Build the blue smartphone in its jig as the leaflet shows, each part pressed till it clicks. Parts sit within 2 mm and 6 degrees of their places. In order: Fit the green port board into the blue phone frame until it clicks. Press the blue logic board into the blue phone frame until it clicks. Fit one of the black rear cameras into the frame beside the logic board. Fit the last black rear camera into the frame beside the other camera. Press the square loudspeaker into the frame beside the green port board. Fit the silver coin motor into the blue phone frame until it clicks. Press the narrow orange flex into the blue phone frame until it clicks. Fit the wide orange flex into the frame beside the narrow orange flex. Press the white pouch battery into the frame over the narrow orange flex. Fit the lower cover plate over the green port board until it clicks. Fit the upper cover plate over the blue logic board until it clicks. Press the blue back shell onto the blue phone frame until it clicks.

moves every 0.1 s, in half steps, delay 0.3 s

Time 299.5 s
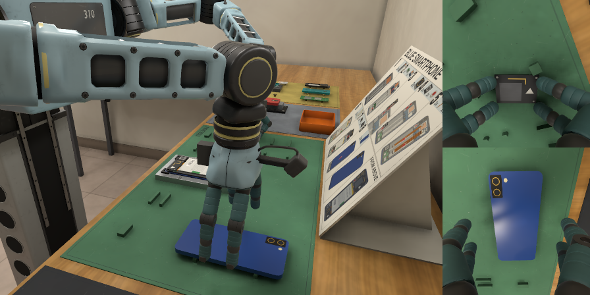C525 R506576345500600500467500405112t519434631i519566631m481566631r481434631e435512316 L518588450488599490576516564044t519530614i519470614m481470614r481530614e493504518

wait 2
L497506500t500497497i500504497m500504497r500497497
L497508500
L496508498t500497497r500497497
L497506500t500500501i500503497m500503497r500499500
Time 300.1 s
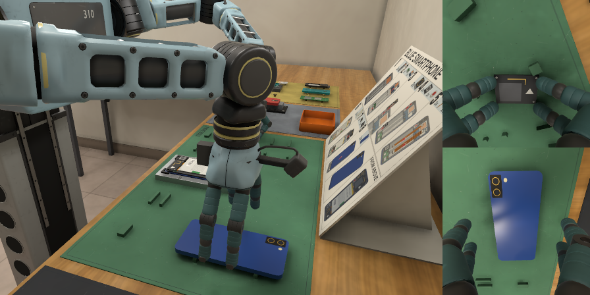C525 R506576345500600500467500405112t519434631i519566631m481566631r481434631e435512316 L518589450488599490576515564043t519530614i519470614m481470614r481530614e493504518

Lt500499500i500501500m500501500r500499500
Lt500497499i500504499m500504499r500496499
Lt500495498i500506497m500506497r500493497
hold
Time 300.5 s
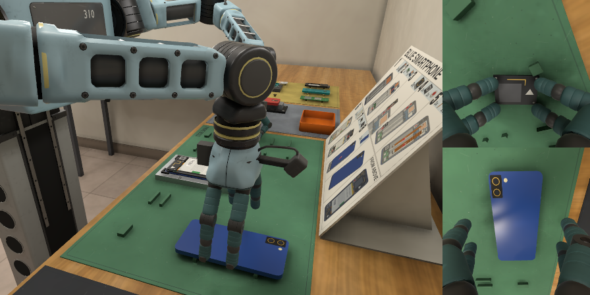C525 R506576345500600500467500405112t519434631i519566631m481566631r481434631e435512316 L518589449488599490576516564038t519527612i519473612m481473612r481527611e493505518

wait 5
L497504500
L498496501
L498488501
L500480503
L500476503
L500478503
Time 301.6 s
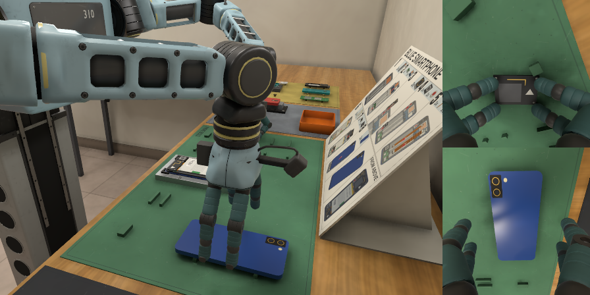C525 R506576345500600500467500405112t519434631i519566631m481566631r481434631e435512316 L518589449488599490576516563038t519527611i519473611m481473612r481527611e493505518

L501480502
L501480502
L501482502
L500488503
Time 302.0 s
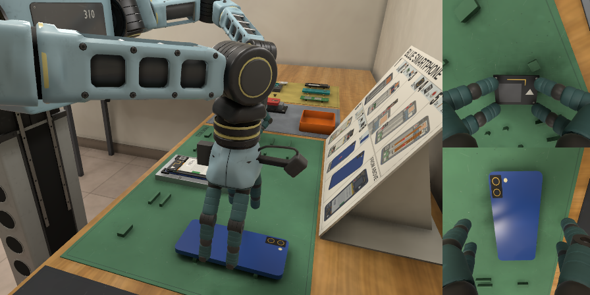C525 R506576345500600500467500405112t519434631i519566631m481566631r481434631e435512316 L519586450488599490576516564038t519527612i519473612m481473612r481527611e492504519

L498494501
hold
hold
L497492492498524497500
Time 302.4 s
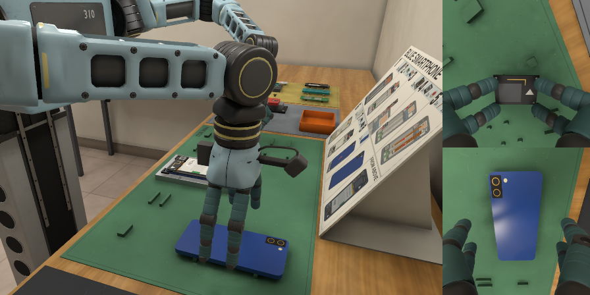C525 R506576345500600500467500405112t519434631i519566631m481566631r481434631e435512316 L519583450488599490576516564038t519527612i519473612m481473612r481527611e492503520

L492484483495550494500
L488474464494580489500e512486476
L483472448494598485500e518482461
L478472427494610485500e525482446
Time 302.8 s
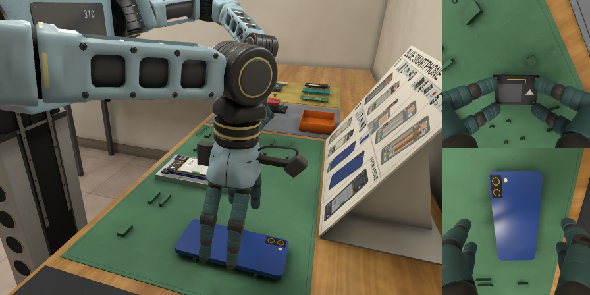C525 R506576345500600500467500405112t519434631i519566631m481566631r481434631e435512316 L519582449488599490580516557038t519527612i519473612m481473612r481527611e492503520

L474474412494614485500e530488430
L471480402495614486500e532494416
L470486400495614486500e528494411
L469492398494614489500e524496405
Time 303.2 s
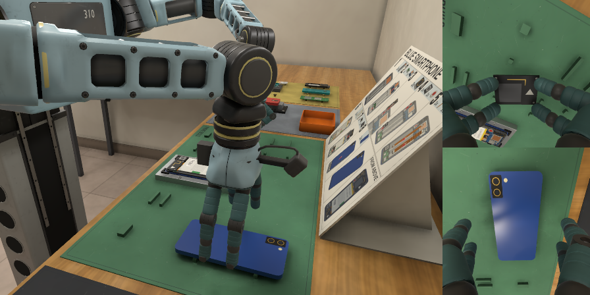C525 R506576345500600500467500405112t519434631i519566631m481566631r481434631e435512316 L517578441491599492599510509038t519527612i519473612m481473612r481527611e495500514

L470494400496614491500e520504403
L470500400497616490500e514508402
L470506400497616490500
L472512406498614491500
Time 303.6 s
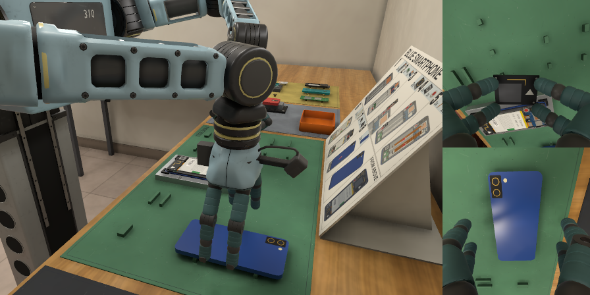C525 R506576345500600500467500405112t519434631i519566631m481566631r481434631e435512316 L512575423494600495581502441038t519527612i519473612m481473612r481527611e500499498

L475516416498612491500
L479520436500598493500
L485522454501580494500
L492524476499548496500
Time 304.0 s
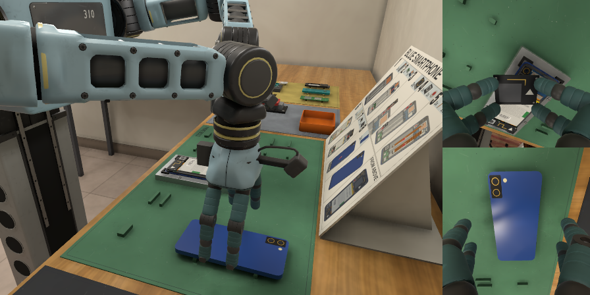C525 R506576344500600500467500405112t519434631i519566631m481566631r481434631e435512316 L507576403497600499513499401038t519527611i519473612m481473612r481527611e502501480

L496524491
L498520501499506498500
L500514503
hold
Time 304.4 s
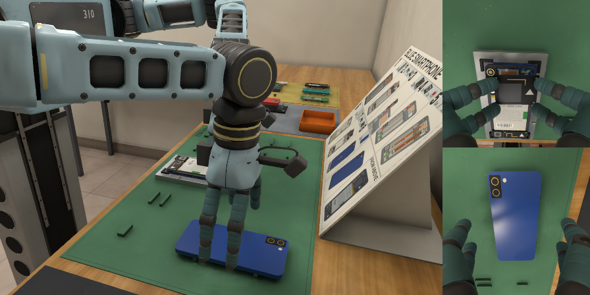C525 R506576344500600500467500405112t519434631i519566631m481566631r481434631e435512316 L505580395499600500470500405038t519527612i519473612m481473612r481527611e501504470

hold
hold
hold
hold
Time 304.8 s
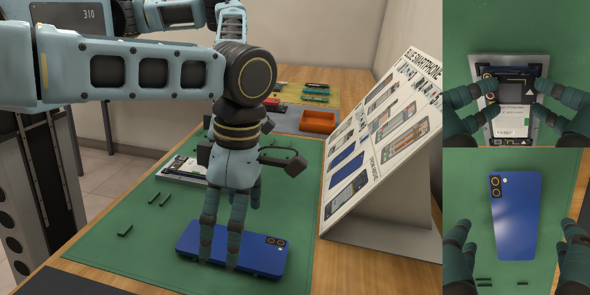C525 R506576344500600500467500405112t519434631i519566631m481566631r481434631e435512316 L505583395500600500468500405038t519527611i519473612m481473612r481527611e501506469

hold
L499500506
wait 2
L498498501
L498498501
hold
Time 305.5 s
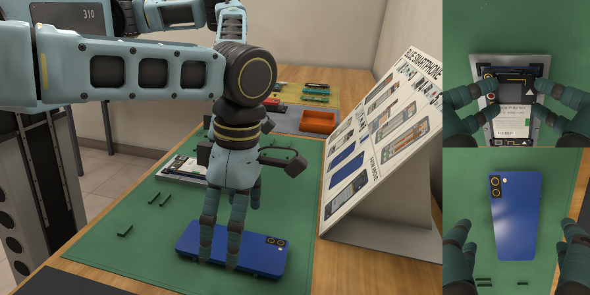C525 R506576344500600500467500405112t519434631i519566631m481566631r481434631e435512316 L505583396500600500468500405038t519527611i519473612m481473612r481527611e501506469

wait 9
R500506503t500513501i500488500m500488500r500512500 L498502501
R500512503 L498504501
R500516503t500512500i500489500m500489500r500511500 L498508501
R500516503t500500499i500499500m500499500r500501500 L498508501
R498516501t500504500i500493501m500493501r500507501 L498506501
R498516501t500502500i500496500m500496500r500504500 L498504504
